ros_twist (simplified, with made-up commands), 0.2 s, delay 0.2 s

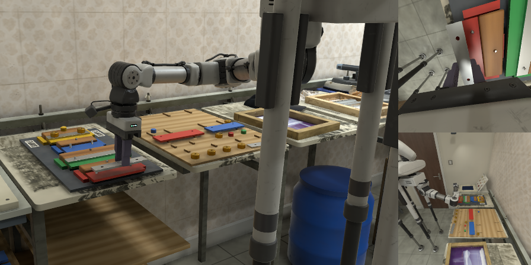R 543 273 63, 0 6 -100, 100 0 0, 29. Base. Camera -467 753 478, 78 -56 -29, -58 -82 3

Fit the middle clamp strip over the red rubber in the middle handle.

twist: {linear: {x: 0.022, y: 0.001, z: -0.003}, angular: {x: 0.00, y: 0.00, z: 0.00}}
gripper: {position: 0.000}
cmd_vel: {linear: {x: 0.000, y: 0.000}, angular: {z: 0.00}}
